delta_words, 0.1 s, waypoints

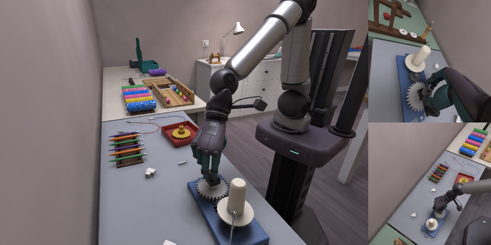R 73 352 431, 1 100 0, -41 1 -91, 18, tips 15 29 124, 24 62 126, 6 62 125, -10 43 56, -22 42 51. Camera 435, -1 43 90, 100 1 0

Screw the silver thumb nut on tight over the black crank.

R away 1 cw 20 close 14t503518495i499491497m500491496r500501500l500500500
